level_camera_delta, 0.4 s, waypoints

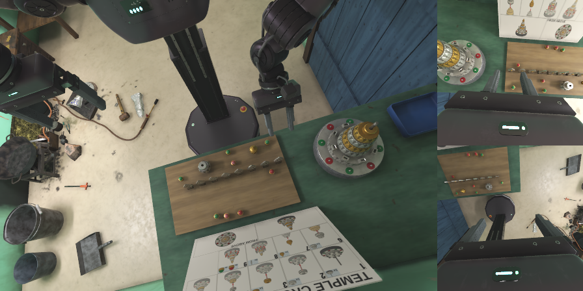R -357 322 197, 0 100 0, -97 0 -24, 110. L 64 576 235, 13 82 -55, -97 0 -23, 45. Base. Camera 778, -18 93 32, 98 19 0

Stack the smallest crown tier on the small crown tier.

R499500500 L360547472506500502500 B500500500
